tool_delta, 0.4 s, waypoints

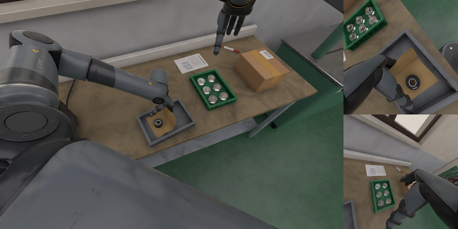R 159 279 445, 0 100 0, 41 0 91, 96, tips 17 -13 122, 29 106 123, 6 107 125, -18 107 121. L -58 645 389, -48 84 -25, -74 -54 -40, 91, tips 17 7 124, 28 -100 125, 6 -101 125, -17 -100 121. Camera 1545, 0 86 51, 100 0 0

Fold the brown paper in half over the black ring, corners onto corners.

R500501501i500500500m500500500r500500500 L515482483500500500501t500500500i500500500m500500500r500500500
